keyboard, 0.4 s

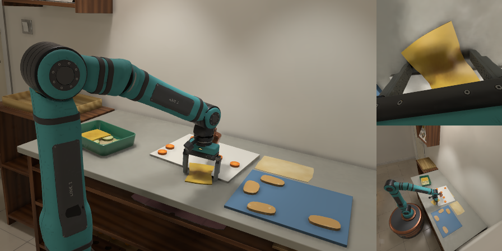R 83 584 1135, 0 100 0, -90 0 43, 110. Camera 600, 2 33 94, 100 -7 0

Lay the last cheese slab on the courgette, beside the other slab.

> a1 f2 w5 e4 x15
